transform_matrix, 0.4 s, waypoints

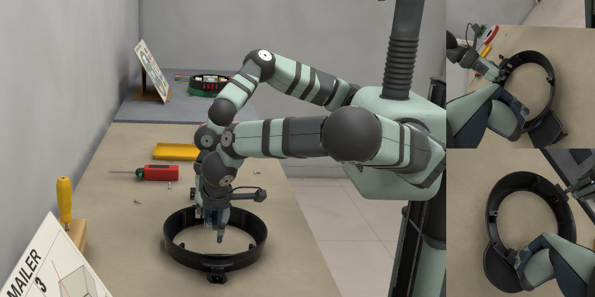R 479 -30 33, -3 -47 -88, 7 88 -47, 0, tips 17 37 68, 15 37 103, 5 37 62, -8 34 55. L 464 179 76, 0 17 -99, -4 98 17, 0, tips 18 -37 67, 14 -41 105, 5 -37 62, -9 -34 56. Base. Camera 516 1115 611, -5 -94 -33, -100 4 5
right matrix: -0.997 0.067 -0.030 0.479 0.073 0.879 -0.472 -0.030 -0.005 -0.473 -0.881 0.033; gripper: 0.000; thumb: 0.017 0.037 0.068; index: 0.015 0.037 0.103; middle: 0.005 0.037 0.062; ring: -0.008 0.034 0.055
left matrix: -0.999 -0.038 -0.004 0.464 -0.038 0.984 0.172 0.179 -0.003 0.172 -0.985 0.076; gripper: 0.000; thumb: 0.018 -0.037 0.067; index: 0.014 -0.041 0.105; middle: 0.005 -0.037 0.062; ring: -0.009 -0.034 0.056
base: 0.000 0.000 0.000

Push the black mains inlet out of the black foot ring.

right matrix: -0.997 0.066 -0.031 0.481 0.073 0.878 -0.472 -0.070 -0.004 -0.473 -0.881 0.034; thumb: 0.018 0.037 0.067; index: 0.014 0.040 0.105; middle: 0.005 0.037 0.063; ring: -0.008 0.033 0.056
left matrix: -0.999 -0.036 0.002 0.463 -0.036 0.997 -0.072 0.180 0.001 -0.072 -0.997 0.070; thumb: 0.018 -0.038 0.068; index: 0.015 -0.041 0.104
